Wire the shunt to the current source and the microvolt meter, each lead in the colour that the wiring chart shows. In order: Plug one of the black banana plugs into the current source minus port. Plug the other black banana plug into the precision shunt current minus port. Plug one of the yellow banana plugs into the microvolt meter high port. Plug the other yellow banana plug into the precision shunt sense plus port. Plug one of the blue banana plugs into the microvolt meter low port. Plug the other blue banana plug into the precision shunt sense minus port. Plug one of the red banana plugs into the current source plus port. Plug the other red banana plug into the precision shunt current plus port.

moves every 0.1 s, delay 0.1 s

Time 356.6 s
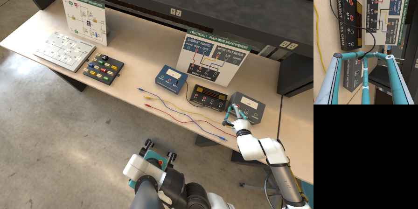C569 R613674312522549585568430523005t500487699i502504696m492503698e629648168

R497512522518514538500t500518494i499486496m508487495e503501506
R499517523513513536500t500517494i500487497m507488495e505497514
R501524523509511531500t500519493i498485496m509486494
R503526519505508522500t500518494i500487497m506488496
R503526514502505512500t500516495i501488498m506489496
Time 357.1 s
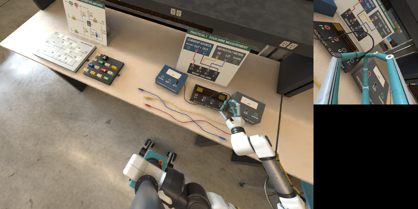C569 R613679322517536592596472493005t500487699i502504696m492504698e630649172

R501519509t500517494
R500511504t500519493
hold
hold
hold
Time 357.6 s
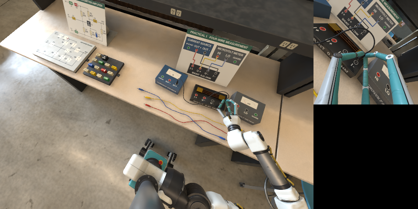C569 R614687326517536592598483488005t500487699i502504697m492504698e631649176

hold
hold
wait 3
R499503500504499496500
R499507499508498492500
R499509498
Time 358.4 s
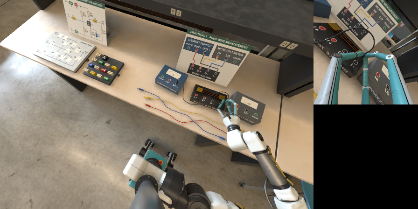C569 R614688326518534592597481489005t500487699i503504697m492504698e631649176

R498506498504499496500
R498503499
R498502500
R498503500
R498504500
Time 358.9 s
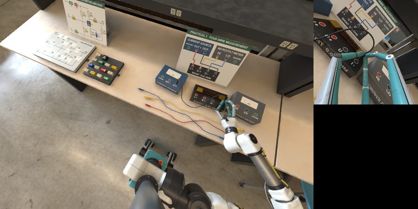C569 R614690326518528594597477489005t500487699i503504697m492504698e631651175

R498506500
R499506500
Ri499487496m507488495
Rt500521492i496484495m509486494
Ri493483493m511484492
